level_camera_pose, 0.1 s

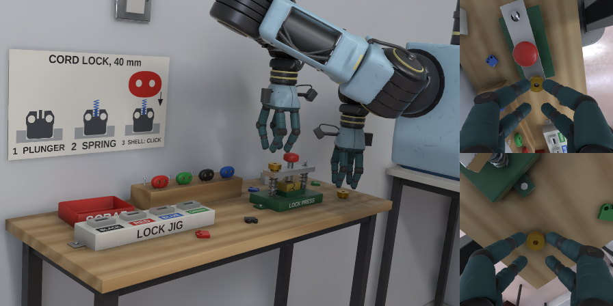R 310 316 1372, -1 100 0, -5 0 100, 25, tips 19 -21 131, 19 20 131, -19 20 131, -19 -21 131. L 122 219 1247, 0 100 0, 47 0 -88, 14, tips 19 15 131, 19 -15 131, -19 -15 131, -19 15 131. Base. Camera 360, 2 19 98, 100 -9 0
R578579593499600500495500600025t500500500i500500500m500500500r500500500 L531555562500600500547500412014t500500500i500500500m500500500r500500500 B500500500

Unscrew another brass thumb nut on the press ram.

R578572593500600499552501586032t500496500i500504500m500504500r500496500 L531562562500600500513500401014t500500499
